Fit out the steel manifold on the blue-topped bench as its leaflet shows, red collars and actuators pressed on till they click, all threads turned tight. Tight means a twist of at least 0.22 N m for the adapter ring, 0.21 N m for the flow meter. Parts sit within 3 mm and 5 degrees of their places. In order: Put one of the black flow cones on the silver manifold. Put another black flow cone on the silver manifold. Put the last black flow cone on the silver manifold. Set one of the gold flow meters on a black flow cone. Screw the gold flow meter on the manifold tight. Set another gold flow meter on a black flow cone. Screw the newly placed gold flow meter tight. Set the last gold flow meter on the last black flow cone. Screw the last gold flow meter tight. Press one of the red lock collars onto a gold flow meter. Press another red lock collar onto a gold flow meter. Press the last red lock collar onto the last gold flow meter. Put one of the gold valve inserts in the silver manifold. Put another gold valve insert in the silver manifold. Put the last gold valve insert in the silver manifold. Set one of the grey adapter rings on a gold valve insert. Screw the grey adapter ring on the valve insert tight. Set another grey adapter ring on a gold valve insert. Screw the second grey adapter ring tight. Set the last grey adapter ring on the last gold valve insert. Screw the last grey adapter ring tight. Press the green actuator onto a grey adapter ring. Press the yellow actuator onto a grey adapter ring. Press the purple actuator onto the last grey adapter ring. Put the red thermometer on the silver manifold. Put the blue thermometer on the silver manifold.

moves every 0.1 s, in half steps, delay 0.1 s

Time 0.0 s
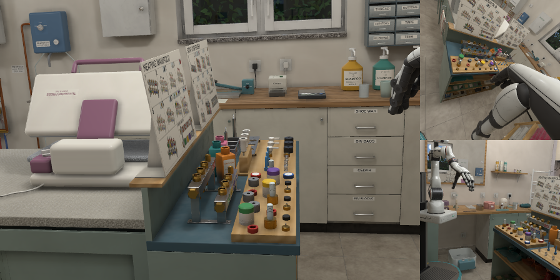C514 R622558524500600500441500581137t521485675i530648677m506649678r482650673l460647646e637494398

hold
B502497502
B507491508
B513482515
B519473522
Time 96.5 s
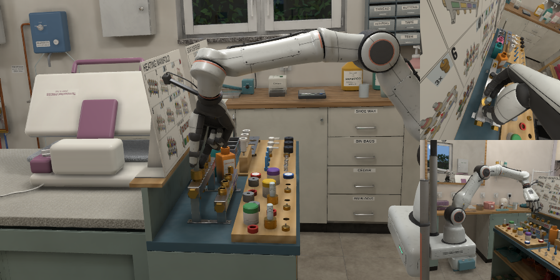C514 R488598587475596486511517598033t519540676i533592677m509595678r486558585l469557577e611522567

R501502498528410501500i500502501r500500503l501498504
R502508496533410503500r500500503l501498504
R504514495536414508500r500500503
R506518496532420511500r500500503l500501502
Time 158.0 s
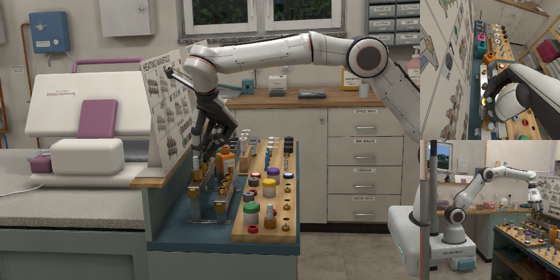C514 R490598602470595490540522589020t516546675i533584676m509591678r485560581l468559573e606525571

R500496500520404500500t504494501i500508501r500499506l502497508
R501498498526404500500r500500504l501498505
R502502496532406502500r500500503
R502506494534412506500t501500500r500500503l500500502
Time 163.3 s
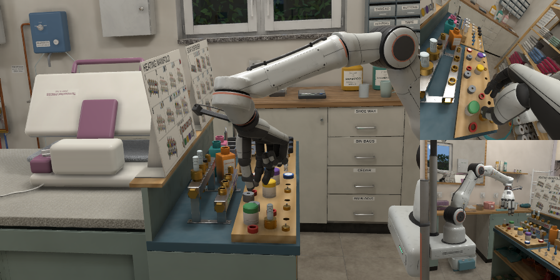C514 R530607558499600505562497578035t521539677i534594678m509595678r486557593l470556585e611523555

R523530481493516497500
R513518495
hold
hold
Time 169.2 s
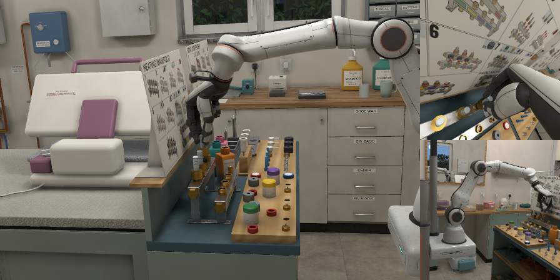C514 R493590616501600500445500583005t522553676i534579677m509580678r486561579l469560572e617519575

hold
R503498499
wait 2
R503508499501500503500t500510497
R504516500504500506500
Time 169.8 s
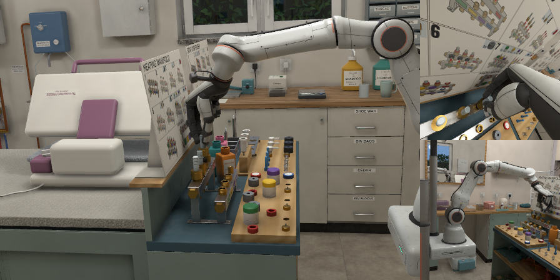C514 R493590616500600500445500583005t521553676i534579677m509579678r486561579l469560572e617519574

R504518500i499494498
R504516500501500503500
R502520501
R502522501
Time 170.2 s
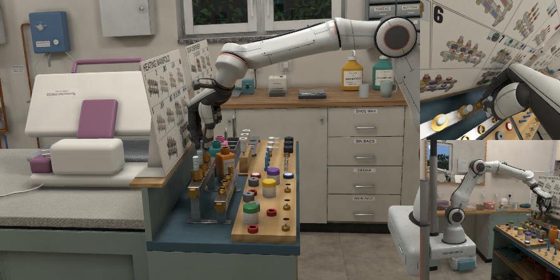C514 R493595616498600502445497583005t521553676i534579677m509580678r486561579l469560572e619518574

R504514502
hold
hold
R503502503484540502500
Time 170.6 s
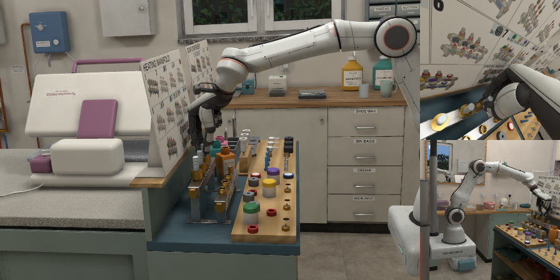C514 R493597616497600502445497583005t521553676i534578677m509579678r486561579l469560572e619518574

R503502508467582506500
R505502509459600509500
R509504504462600514500
R511504500465598520500t503512497i499498499m500495498
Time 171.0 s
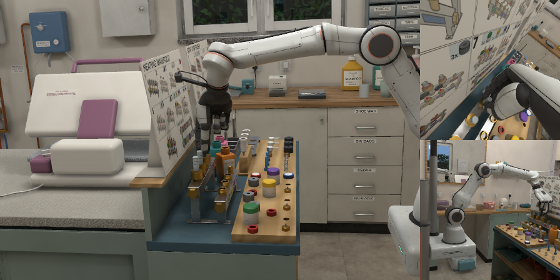C514 R493597617483597482509520598007t520551676i534577677m509581678r486561579l469560572e608524577

R510506496474594521500
R506506490485600515500
R502504486494604504500
R497504486496602498500
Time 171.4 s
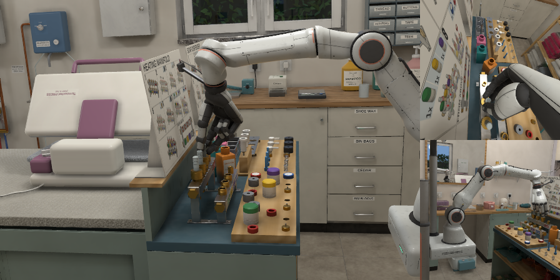C514 R494597616460592496570533563010t520550677i533578677m510583678r486561579l469560572e601529577

R495504487496590500500
R495504491497554501500t503513496m499492497
R498504495497518501500
Rt502512496
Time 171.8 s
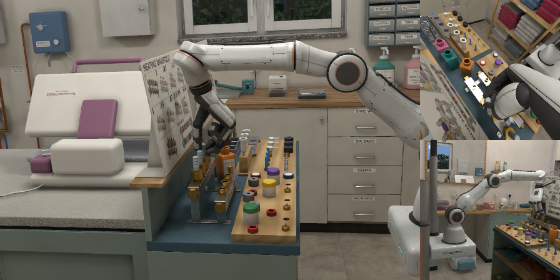C514 R493597616463592513591533527010t520550677i534579677m509583678r486561579l469560572e590540578

Rt502513496i499496499m499491497
Rt502510497i499497499m499493498
Rt501504499i500499499m500498499
Rt500499500i500501500m500501500
R499502497499496502500t500499500i500502500m500502500
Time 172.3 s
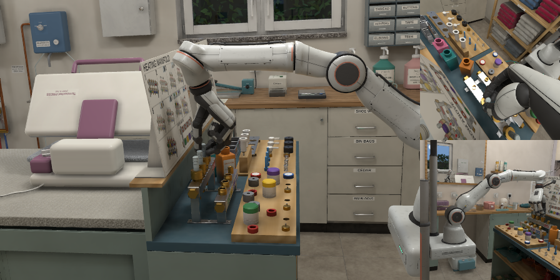C514 R493597616463592512590533527011t520549677i534579677m509583678r486561579l469560572e590540578

R500502500499490502500t500498500i500502500m500502500
R501498503499458502500t500497500i500502500m500503500
R503492508499422502500t500495500i500505500m500505500r500499502l500499502
R502490510499402502500t501496500i499505500r500496505l500500504
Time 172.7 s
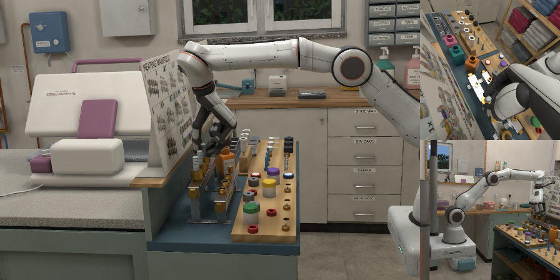C514 R493598616461592499577534554018t520546677i534584677m509587678r486560580l469559573e597532577

R501490509500396500500t501498500i499505500m500502500r500497508l500498505
R501492509500402500500t501500500i500502501l501497508
R501492509501410503500m500499500r500500504
R500494506501416503500r500500503l501500504
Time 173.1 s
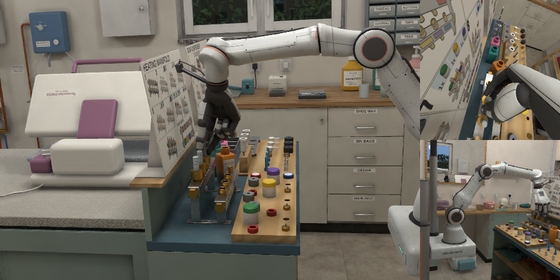C514 R493597616472592471520535592023t521544677i534588678m509589678r486557588l469556581e610523579

R498494506501424503500r500500503l501500502
R498496506501430503500r500500503l501500502
R498496506501434503500r500500503
R497496503499438502500r500500503l500499501
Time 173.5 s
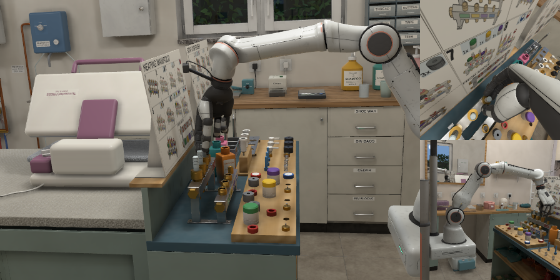C514 R493597616491592461469535589023t521544677i534588678m509588678r486557592l470556584e613522582

R497496503499444502500l500499501
R498498504498466504500
hold
hold
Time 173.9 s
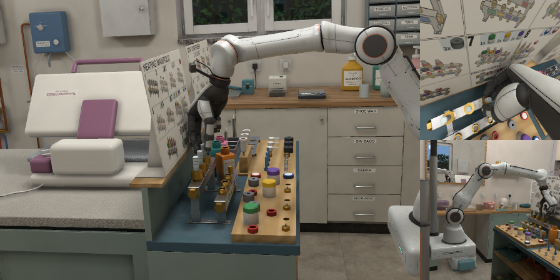C514 R493597617502591459446535577023t521544677i534588678m509588678r486557594l469555585e611523584

hold
Rt500504500i500496500m500497500
R503498499500502500500t500506500i500494500m500494500
Ri500494500
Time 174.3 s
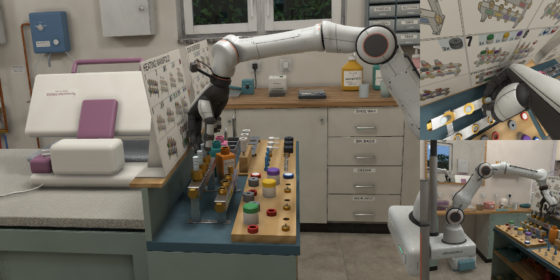C514 R493596617501591459447535577019t521546677i534586678m509587678r486557594l469555585e612523584

R503498499500506500500t500501499i500499499m500499499
R503498497500528500500t501505498i499498499m500496498r500500499l501500499
R506498496500550500500t501507498i499498499r500501496l501501497
R509498495500560500500t501507498m500495498r500500496l501501496
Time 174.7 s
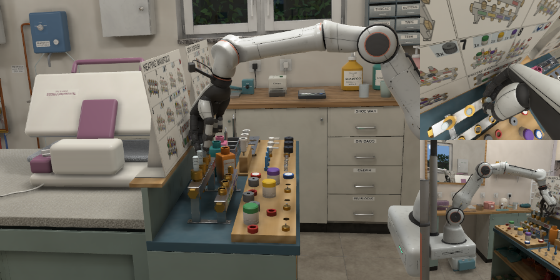C514 R493596617495591460459535584013t521550676i533582678m509586679r486557593l470555584e613523583

R509500495501566498500t501508498i500497499m499494497r500500496l501500496
R507500494501570498500t502508498m499493497r500501496l500501497
R508500492499574497500t502509498i499496499m499492497l500501497
R506500492499582497500t502510497r499501497
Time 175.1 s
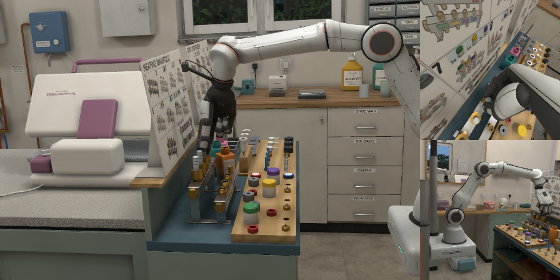C514 R493596616475591468505534594011t521552676i534581677m509587679r486558587l470557579e613522580

R504500491499590497500t502511497i499495499m500491497l500500498
R503500488499598497500t502512496i499495498r500501498
R503500488497602497500i499494498m500490496r500501498l500501498
R500500489497596497500t503513496r500501498
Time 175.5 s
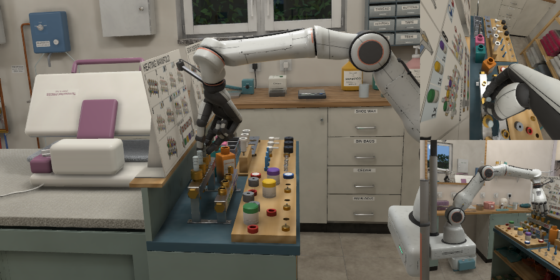C514 R493596616460592496572534561010t520552676i534580678m509587679r486559585l469557577e600530577

R499500491498586499500t503514495m499489495r500501497l501501498
R500502494497552501500t503515495i498493497l501501498
Rm499489495r500501497l500501498
R501500498t503516495r499501498l500501498
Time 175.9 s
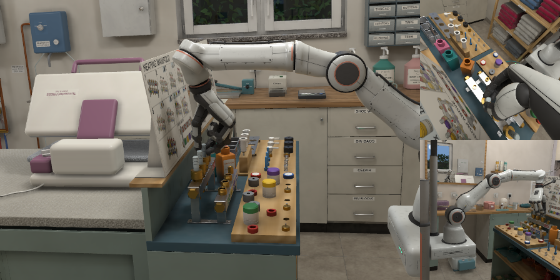C514 R493596616462592513590533527010t520552676i533580677m509586678r486560582l469559574e590540578

hold
R502500496t504518494m499488495r499501498
Rt503513496i499494498m500491497r500501499
Rt501505499i500498500m500497499r501500500
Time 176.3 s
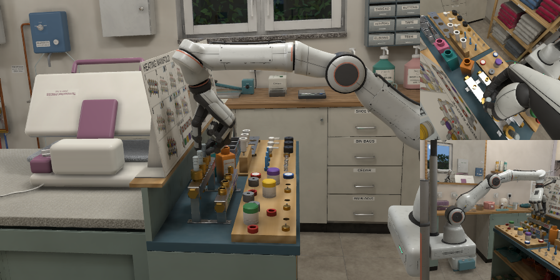C514 R493596616462592512590533528010t520552676i533580677m509586678r485561580l469559573e590540578

R501500498497492501500t500499500i500501500m500501500r500500501
R504500502497460501500i500501500m500502500
R504500506500426500500t500499500
R503496508499404502500
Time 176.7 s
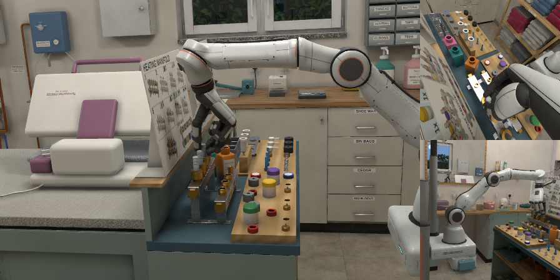C514 R493597616461592503583533545013t520551676i534582678m509587678r486560581l469559573e593537578

R502496510499396502500m500499500
R501496509499398502500i499499499
R499496508501406503500
R498496506501414503500
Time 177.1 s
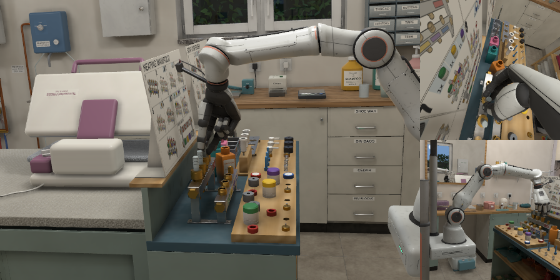C514 R493597616470592474529535589014t520550676i534583677m509587679r486560581l469559573e607525578

R498496506501422503500
R496496505501430503500i499498500r501500500l499500500
R497496503501434503500i499498499m500498499
R497496501500436504500i500498499
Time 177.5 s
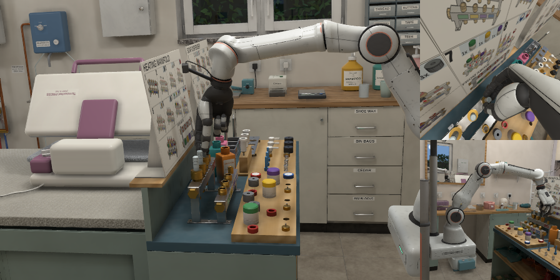C514 R493597616491592461470535589014t520550676i533582677m509587679r486560581l468559573e612522582

R497496501500442504500
R497496501499464502500r499500500l501500500
R500498500499488502500i500498500
hold
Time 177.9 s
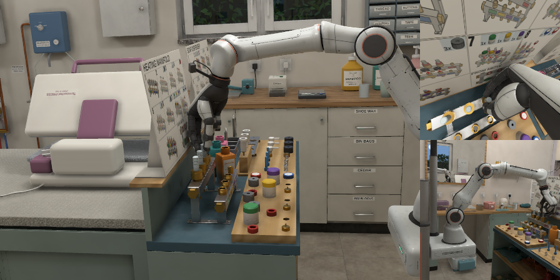C514 R493597616502591460447535577013t520550676i533581676m509587678r486560581l468559573e611523584

hold
R503498499499502502500t501502500i500501501m500497499r500497513l502496512
R504498500500506500500t502511497i499498499m500494497r500497510l502497509
R504498500500528500500t503518494i499494498m499490496r500499503l501499503
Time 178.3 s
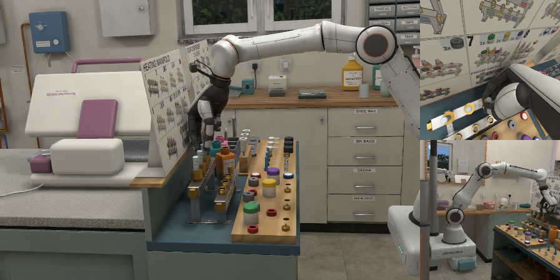C514 R493597616500591460448535578012t521551676i533581677m509587678r486557590l470556582e612523584

R507498499500550500500t502518494l501501496
R508498497500560500500t503518494m499489496
R508498497501566498500t503520493i499494498m499487495r500501496l501501497
R508498497499570497500t504522492i498493497m499486494r500501496l500501497
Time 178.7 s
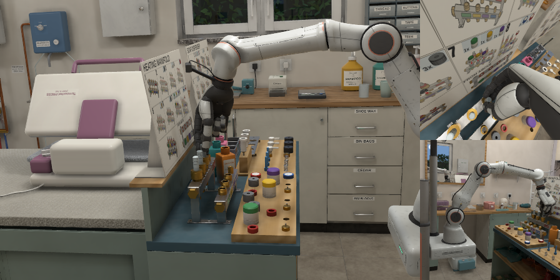C514 R493597616483592464485534593009t520553676i533580677m509587678r486558586l470557577e614521580

R507498494499574497500r500501496l500501497
R508498492499582497500i498492498m500485494r500501496l500501497
R508498492497590497500t503522492i499493498
R506498492496596498500r499502498l500501498
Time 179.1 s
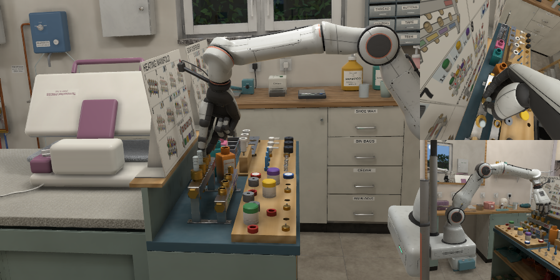C514 R493596616465592482543533584009t521553676i533579677m509587679r486559581l469559573e607525578

R504500491496600498500t503521493m499486494r499502498
R502500490496598498500t503519493i499495498
R499500491496584500500t503518494m499487494
R500500494496550500500t503517494i499496498m499488494
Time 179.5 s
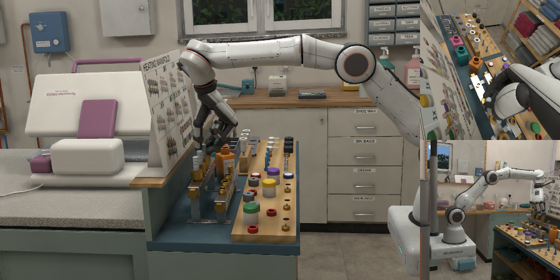C514 R493596616462592510588533534009t520553676i533579677m509586679r486561579l469559572e592538578

R502500496496516500500m499488495
Rt502516495m499489495
Rt502517494
Rt501513496i499497499m500491496
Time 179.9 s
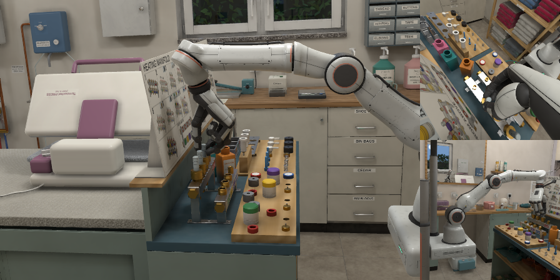C514 R493597616463592513591533527009t521552676i533579676m509586678r486561579l469559572e589540578

Rt500504499i500499500m500497499
R503498499499496502500t500499500i500501500m500501500
Rt500499500i500501500m500502500
R503500499497488501500t500498500i500502500m500503500
R503498503498458499500t500498500i500502500m500503500
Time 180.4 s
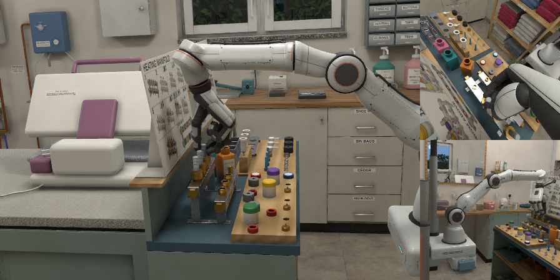C514 R493597616462592512590534528013t521550676i534581677m509587678r486561579l469559572e590539578

R503498508500424500500t500497500i500503500
R505496509499402502500
R502496510499394502500
R501496509499400502500t500498500m500499500r500499502l500499502
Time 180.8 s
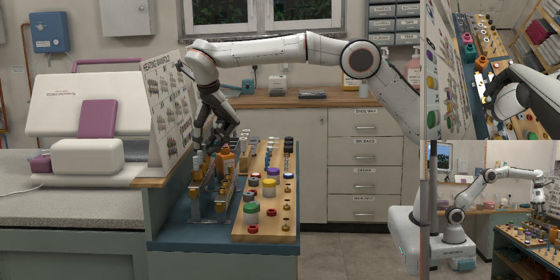C514 R493597616462592488560534573019t521548676i534584677m509590678r486561579l469559572e605527578

R499496508499406502500i500502500r501498506l500498505
R500496506501414503500t500498500i500502501r501498505l501496506
R500496506501422503500i500502501r500498509l501498507
R498496506501428503500i500502501l501500504
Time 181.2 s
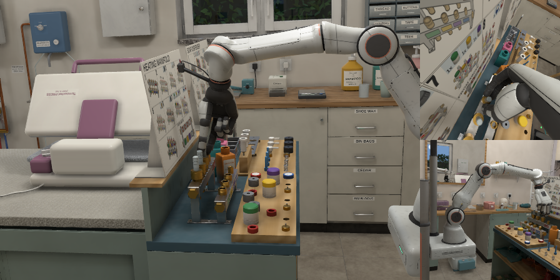C514 R493597616479592466500535594021t521546676i534587678m509589678r487559585l469556578e612522580

R496496505501432503500r499499506l500501504
R496498505500436504500l501500502
R497498503500442504500r500500503l500500502
R499498502500464504500l501499502
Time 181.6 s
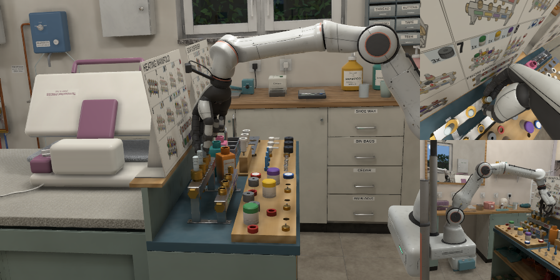C514 R493597616498591460455535582022t521545676i534588678m509589678r486557592l469556582e612523584

R501496503
hold
hold
R502500501500502500500t500502501i500497500m500497500
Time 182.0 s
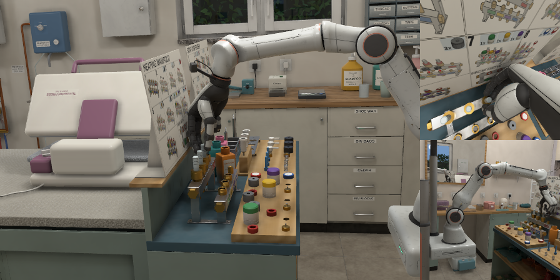C514 R493596616501591460446535577022t521545676i534588678m509589678r486557594l470555584e612523584

Rt500504501i500495500m500494500
R503498499500502500500t500505500i500494500
R503498499500506500500t500503500i500498500m500499500
R505498498500526500500t501506498i499498499m500497498r500500499
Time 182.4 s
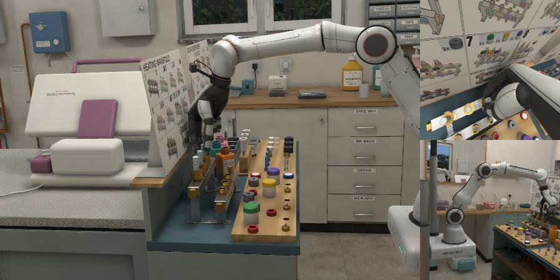C514 R493596617500591460448535578014t521549677i534583678m509586679r486557594l470555584e612523584

R508498497500550500500t501507498i499498499m500496498r500500496l500501497
R508498497500562500500t501508498i499498499m500495498l501500496
R507498494501564498500t501509497i500497499m500493497r500500496l501501496
R507500494501570498500t502509497i499496499m499492497r500500496l501501497
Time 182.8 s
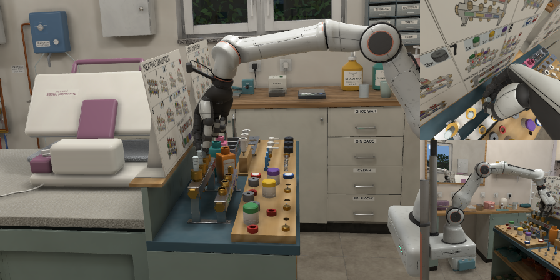C514 R493597616485591462480535592011t520552676i533582677m509586679r486557590l470556581e614522580

R507500494499574497500t502510497m499491497r500501496l500501497
R506500492499582497500t502511497i499496499r500501496l500501497
R506500492499590497500t502512496m500491496
R504500491499596497500t503513496i499495498m500490496r499501497l500501498
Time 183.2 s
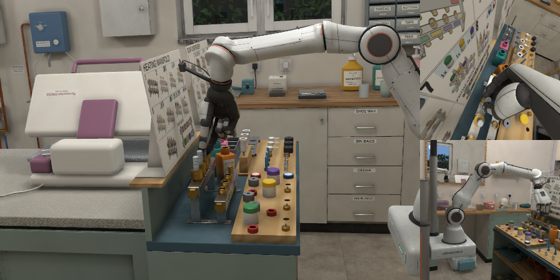C514 R493596616466592478535534587010t520552676i533581678m509586679r486558585l470557577e608525578

R502500490498600499500
R499500491498598499500t503515495r499501497l500501498
R498500490496586498500t503516495i499494498m499489495r500501497
R498500495496552500500
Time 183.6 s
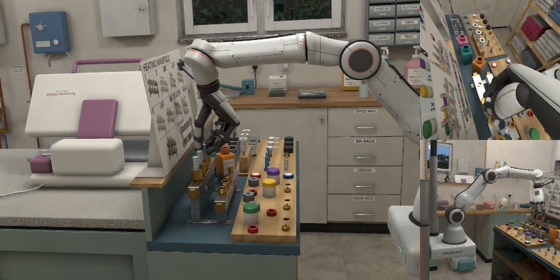C514 R493596616461592507585533541010t520552676i533581677m509586679r485559583l469559575e592538578

R501500498497518501500r500502498l500500498
hold
Rt503514496r500502498l500501498
Rt502511497i499496499m499492497
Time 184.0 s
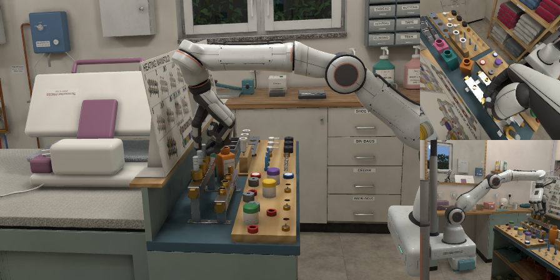C514 R493597616463592512590533527010t520552676i533580677m509586679r486561580l468559573e589540578

R501498498497498501500t501504499i500499500m500497499r500499500l500500501
R502498501497492501500t500499500i500501500m500501500r500499501
R503500503499460502500i500501500m500502500
R503498508499424502500t500499500
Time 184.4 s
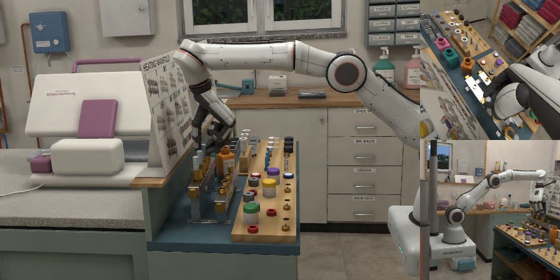C514 R493597616461592507586533539013t521551676i534582678m509587678r486560580l468559573e593537578

R505496509499404502500t500499500
R502496510499398502500i500500499
R501496509501400503500m500499500
R499494508501406503500
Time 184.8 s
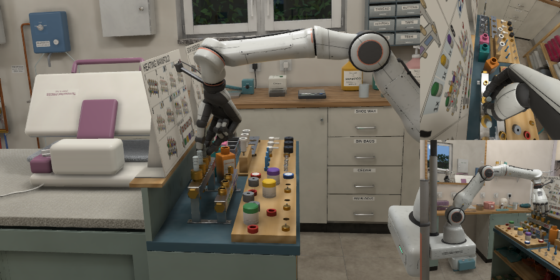C514 R493597616467592477537535586014t521550676i534583677m509587679r486560581l468559573e608525578

R500494506501416503500
R498496506501424503500
R497496503501430503500
R497496503501432503500
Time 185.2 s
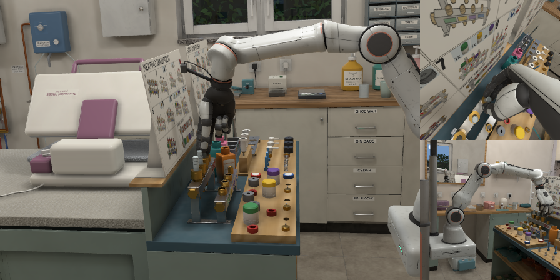C514 R493597616484592463487535593014t521550676i534583677m509587679r486560581l468559573e612522580

R497496503501436503500
R497498503500444504500
R497498501498466504500
hold
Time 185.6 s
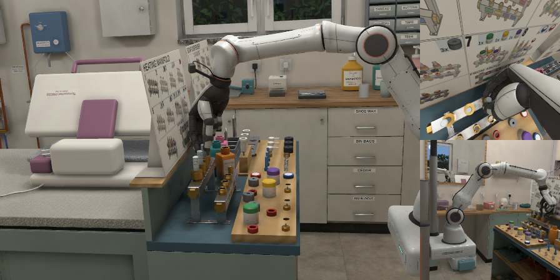C514 R493597616501592460448535578014t521550676i534583677m509587679r486560581l468559573e612523584

hold
hold
hold
Rt501502500i500500501m500496499r500497513l502496511
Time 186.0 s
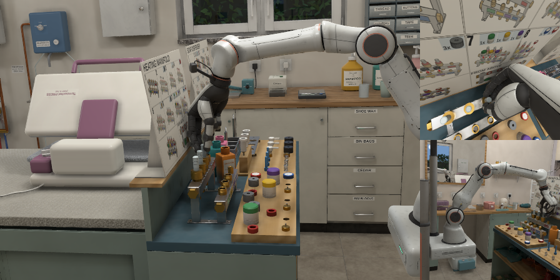C514 R493597616501591459447535577014t520550676i534583677m509587679r486560581l468559573e612523584

R503498499500506500500t501503500i500498501m500494499
R504498500500528500500t501500500m500498499
R508498497500550500500t501509497i499497499m500494497r500500501l501500501
R509498495500562500500t502519494i498494497m499489495r500500496l501501497
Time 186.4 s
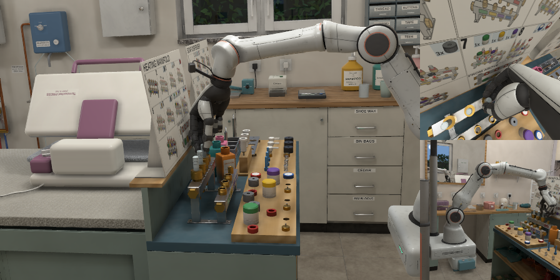C514 R493597616493591460463535586012t521551676i534581678m509586679r486557593l470555584e613522582

R509498495501566498500t503522492i498493496m499487494l501501496
R507498494501570498500r500500496l501501496
R507498494499574497500i499493498m499486494r500500496l501501496
R507498494499582497500t503521493i499493498m499485494r500501496
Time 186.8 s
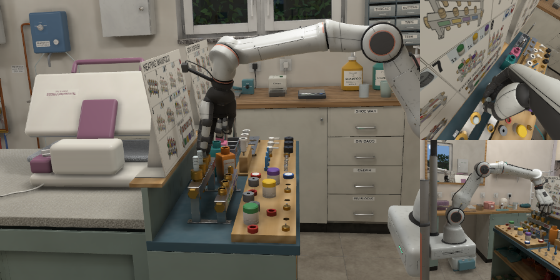C514 R493597616473591470511534593010t520553676i533580676m509587679r486557588l470556579e612522579

R508500492499590497500t504522492m499484493r500501496l500501497
R506500492497598497500r500501496l500501497
R504500491496602498500t503521493m500486494r499501496l500501497
R501500492496598498500t503520493i498494498r499501496l500501497
